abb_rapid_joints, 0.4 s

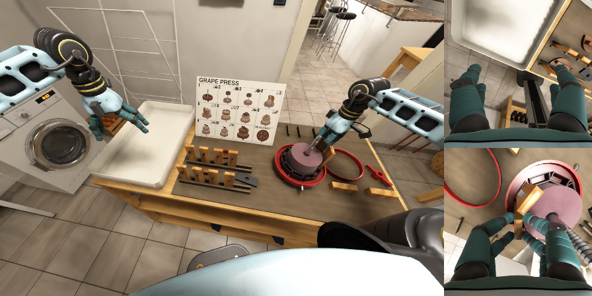R joints 90 91 -95 95 -89 86 81, 400 -514 1010, 0 2 -100, -22 98 2, 9, tips 19 -12 131, 19 13 131, -19 12 131, -19 -14 131. L joints 102 40 -90 84 -82 98 -46, 529 202 1129, 0 0 -100, 0 -100 0, 112, tips 19 66 131, 19 -66 131, -19 -66 131, -19 66 131. Torso joints 768. Base. Camera 126 -19 1462, 60 -15 -79, -25 -97 0
T_ROB_R: MoveAbsJ [90.3,90.9,-94.5,94.7,-89.1,85.7,81.3], vmax, fine, tool0;
T_ROB_R: g_MoveTo 9.3;
T_ROB_R: Set_thumb [18.7,-12.4,131.0];
T_ROB_R: Set_index [18.6,13.1,131.3];
T_ROB_R: Set_middle [-18.6,12.2,131.4];
T_ROB_R: Set_ring [-18.6,-13.5,130.5];
T_ROB_L: MoveAbsJ [101.9,40.3,-90.3,84.0,-81.7,98.3,-45.7], vmax, fine, tool0;
T_ROB_L: g_MoveTo 111.7;
T_ROB_L: Set_thumb [18.6,66.1,131.0];
T_ROB_L: Set_index [18.6,-66.1,131.0];
T_ROB_L: Set_middle [-18.6,-66.1,131.0];
T_ROB_L: Set_ring [-18.6,66.1,131.0];
Set_torso [768.1];
Set_base [0.0,0.0,0.0];

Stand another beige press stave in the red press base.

T_ROB_R: MoveAbsJ [93.0,91.1,-90.7,96.5,-88.5,92.4,78.4], vmax, fine, tool0;
T_ROB_R: g_MoveTo 26.1;
T_ROB_R: Set_thumb [18.7,-20.4,131.0];
T_ROB_R: Set_index [18.6,20.9,131.2];
T_ROB_R: Set_middle [-18.6,21.1,131.2];
T_ROB_R: Set_ring [-18.6,-20.0,131.4];
T_ROB_L: MoveAbsJ [101.9,40.5,-90.3,84.2,-81.7,98.3,-45.7], vmax, fine, tool0;
Set_base [0.1,0.1,0.0];
